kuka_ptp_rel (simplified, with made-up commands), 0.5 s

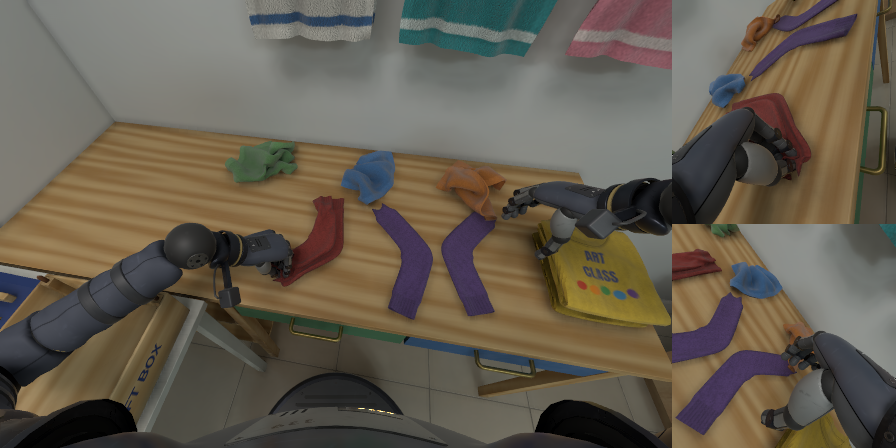R joints 74 98 -77 136 72 -53 30, 396 -335 953, 0 0 -100, 97 26 0, 72, tips 15 3 125, 21 90 125, 4 90 125, -12 91 122, -27 93 108. L joints 18 50 -42 126 53 -59 -5, 394 122 797, 3 -5 -100, -52 85 -6, 0, tips 15 -38 125, 23 -51 126, 3 -49 125, -13 -47 122, -28 -49 110. Torso joints 656. Base. Head 0 54. Camera 122 0 1357, 58 0 -81, 0 -100 0

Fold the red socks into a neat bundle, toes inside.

R: PTP_REL {A1 -0.03, A2 0.07, A3 -0.05, A4 -0.01, A5 0.00, A6 0.10, A7 -0.05}
R: GRIP(71.6)
L: PTP_REL {A1 5.69, A2 -2.93, A3 -1.23, A4 0.81, A5 0.25, A6 -9.47, A7 3.82}
